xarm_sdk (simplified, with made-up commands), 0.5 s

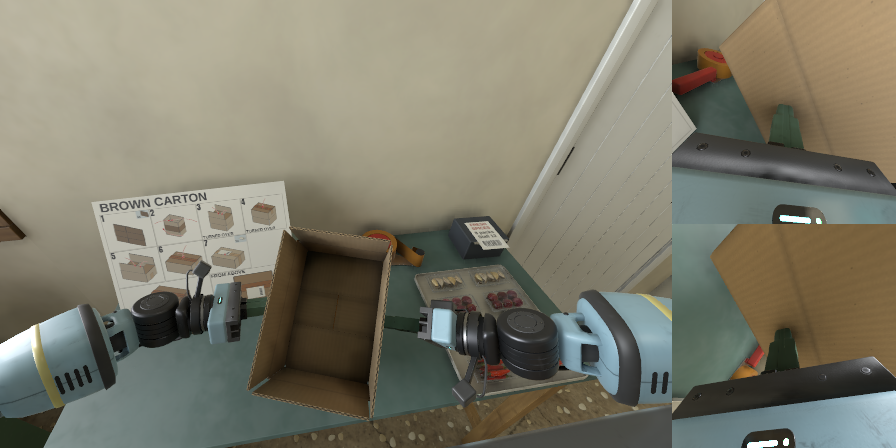R 365 -146 161, 51 76 -41, -19 56 81, 0. L 433 47 158, 8 -99 -13, -96 -11 26, 0. Base. Head -9 40. Camera 112 -12 621, 76 -11 -64, -15 -99 0
right.set_servo_cartesian([364.7, -146.0, 161.0, 116.9, 25.2, 158.4])
right.set_gripper_position(0)
left.set_servo_cartesian([433.4, 47.5, 158.0, 116.6, -72.9, -20.9])
left.set_gripper_position(0)
base.move(0.0, 0.0, 0.0)
head.move(-8.5, 40.1)

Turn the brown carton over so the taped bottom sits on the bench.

right.set_servo_cartesian([371.6, -146.0, 122.5, 120.7, 6.8, 154.4])
right.set_gripper_position(1)
left.set_servo_cartesian([450.4, 36.5, 120.5, 120.9, -54.5, -25.7])
left.set_gripper_position(3)
